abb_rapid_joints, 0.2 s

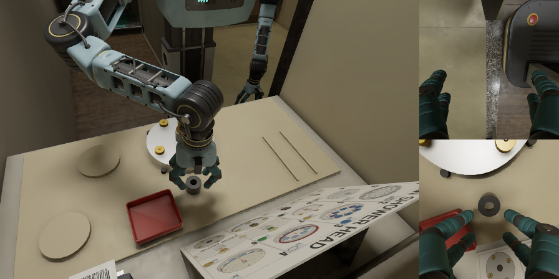R joints 63 41 -69 82 70 -90 -34, 531 -227 885, -1 0 -100, 31 95 0, 40, tips 19 -28 131, 19 28 131, -19 28 131, -19 -28 131. L joints -61 32 -14 98 5 -32 120, 0 310 578, 0 0 -100, 0 -100 0, 112, tips 19 66 131, 19 -66 131, -19 -66 131, -19 66 131. Torso joints 721. Base. Camera 819 -359 1358, -60 33 -73, 41 91 8
T_ROB_R: MoveAbsJ [63.2,40.6,-69.3,82.5,70.1,-89.9,-33.9], vmax, fine, tool0;
T_ROB_R: g_MoveTo 40.0;
T_ROB_R: Set_thumb [18.6,-28.0,131.0];
T_ROB_R: Set_index [18.6,28.2,131.4];
T_ROB_R: Set_middle [-18.6,28.0,131.0];
T_ROB_R: Set_ring [-18.6,-28.1,130.9];
T_ROB_L: MoveAbsJ [-60.6,32.5,-13.7,97.6,5.4,-32.3,120.3], vmax, fine, tool0;
T_ROB_L: g_MoveTo 111.7;
T_ROB_L: Set_thumb [18.6,66.1,131.0];
T_ROB_L: Set_index [18.6,-66.1,131.0];
T_ROB_L: Set_middle [-18.6,-66.1,131.0];
T_ROB_L: Set_ring [-18.6,66.1,131.0];
Set_torso [721.2];
Set_base [0.0,0.0,0.0];

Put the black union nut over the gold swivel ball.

T_ROB_R: MoveAbsJ [63.1,40.6,-69.6,82.5,69.6,-89.5,-34.2], vmax, fine, tool0;
T_ROB_R: Set_thumb [18.6,-28.4,130.9];
T_ROB_R: Set_index [18.6,28.3,131.3];
T_ROB_R: Set_middle [-18.6,27.7,131.0];
T_ROB_R: Set_ring [-18.6,-27.7,130.9];
Set_base [0.1,0.1,0.0];
